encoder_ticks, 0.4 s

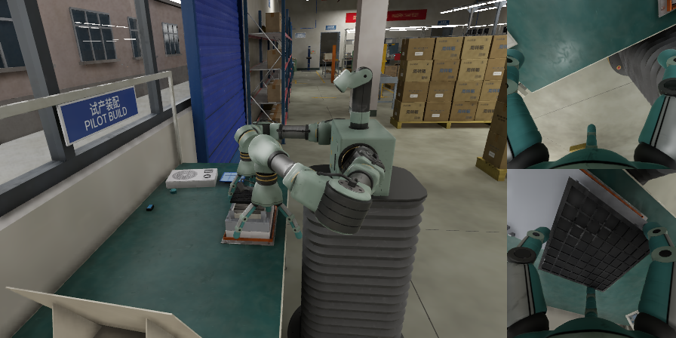R joints 88 16 -80 106 -133 125 137, 432 -12 984, 0 -1 -100, 0 100 -1, 142, tips 0 -72 148, 75 42 144, -73 41 145. L joints 122 74 -104 132 -113 120 -70, 327 347 1046, -1 0 -100, 6 -100 0, 142, tips 0 99 136, 86 -50 135, -86 -49 136. Torso joints 357. Base. Camera 254 1142 1545, 13 -92 -36, -99 -12 -3
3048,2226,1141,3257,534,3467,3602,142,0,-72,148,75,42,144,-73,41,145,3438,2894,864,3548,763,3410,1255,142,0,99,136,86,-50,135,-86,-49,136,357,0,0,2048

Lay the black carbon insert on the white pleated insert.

3026,2220,1132,3256,517,3450,3613,130,0,-68,149,63,38,148,-61,37,149,3437,2895,864,3548,763,3409,1254,142,0,99,135,86,-50,135,-86,-49,136,357,0,0,2048
